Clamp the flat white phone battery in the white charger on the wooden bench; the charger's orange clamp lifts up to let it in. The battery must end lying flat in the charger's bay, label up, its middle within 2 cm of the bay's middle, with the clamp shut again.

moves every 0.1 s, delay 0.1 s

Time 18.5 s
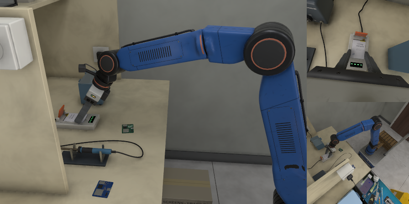C528 R425640471447585506507497600055

hold
hold
R500498499500500500511
hold
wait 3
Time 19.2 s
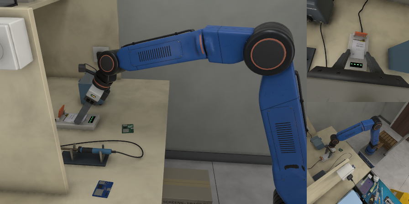C528 R425640471447585506507497600066

hold
R500492500501500500500
R499486500
R497482500500499500500
R495483500499499500500
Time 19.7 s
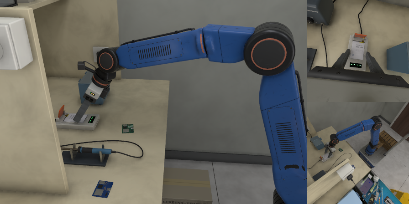C528 R425637471447585506507497600066

R495485500498500501500
R497489499
R498493500
hold
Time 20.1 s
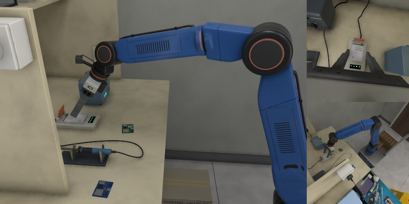C528 R423632472447584504506499600066

hold
hold
hold
R501498499500500500460
